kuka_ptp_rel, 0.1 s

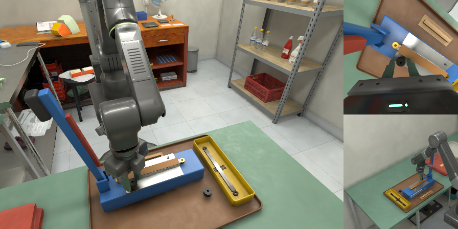R joints 3 47 84 0 49 -35, 577 -90 95, 0 0 -100, -53 85 0, 34. Torso joints 484. Base. Camera 928 -133 573, -73 35 -59, 44 90 -1

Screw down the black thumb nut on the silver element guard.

PTP_REL {A1 0.04, A2 -0.02, A3 0.00, A4 0.02, A5 0.05, A6 1.62}
GRIP(19.3)
